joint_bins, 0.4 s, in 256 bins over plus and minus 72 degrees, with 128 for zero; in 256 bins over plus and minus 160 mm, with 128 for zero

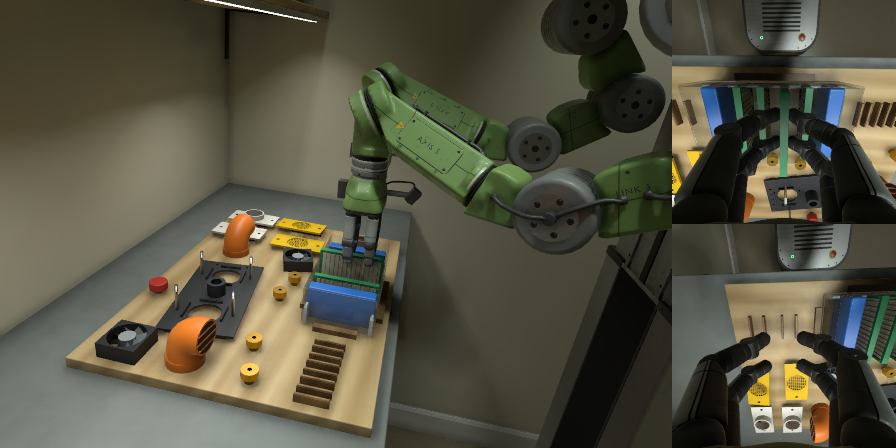R joints 0 -41 85 67 123 144 35, 410 -197 137, 0 0 -100, 3 100 0, 29, tips 18 -22 146, 18 23 147, -18 23 147, -18 -23 146. L joints -30 -26 73 63 58 -144 -5, 400 10 118, -3 0 -100, 3 100 0, 5, tips 18 10 147, 18 -10 147, -18 -10 146, -18 11 146. Torso joints 804. Base. Camera 352 730 473, 12 -91 -39, -98 -17 10

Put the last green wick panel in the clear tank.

128 128 128 128 128 128 128 58 128 128 128 128 128 128 128 128 128 128 128 128 128 129 126 128 127 130 127 0 128 128 128 128 128 128 128 128 128 128 128 128 128 128 128 128
